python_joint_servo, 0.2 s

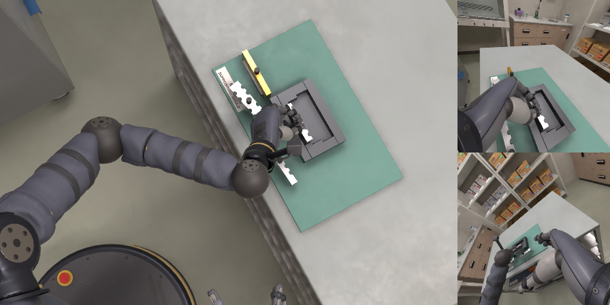R joints 32 20 -40 140 24 -82 115, 431 43 260, 14 94 -32, 94 -23 -26, 96, tips 15 -12 123, 21 106 124, 4 106 125, -13 107 122, -28 104 102. L joints 35 35 -38 97 -5 -95 135, 638 345 79, 69 0 -72, 5 -100 4, 1, tips 16 -35 124, 16 -57 126, 6 -45 63, -10 -43 56, -22 -42 51. Torso joints 666. Camera 424 111 1327, 4 17 -99, 96 -28 0
right.servo_j([0.561, 0.341, -0.694, 2.450, 0.415, -1.423, 2.011])
right.gripper.move(0.096)
right.move_thumb(0.015, -0.012, 0.123)
right.move_index(0.021, 0.106, 0.124)
right.move_middle(0.004, 0.106, 0.125)
right.move_ring(-0.013, 0.107, 0.122)
right.move_little(-0.028, 0.104, 0.102)
left.servo_j([0.615, 0.613, -0.659, 1.694, -0.081, -1.653, 2.361])
left.gripper.move(0.001)
left.move_thumb(0.016, -0.035, 0.124)
left.move_index(0.016, -0.057, 0.126)
left.move_middle(0.006, -0.045, 0.063)
left.move_ring(-0.010, -0.043, 0.056)
left.move_little(-0.022, -0.042, 0.051)
torso.move(0.666)

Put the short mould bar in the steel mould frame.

left.servo_j([0.615, 0.611, -0.659, 1.690, -0.081, -1.650, 2.362])
left.gripper.move(0.000)
left.move_thumb(0.016, -0.038, 0.123)
left.move_index(0.016, -0.054, 0.124)
left.move_ring(-0.011, -0.042, 0.056)
left.move_little(-0.022, -0.042, 0.050)
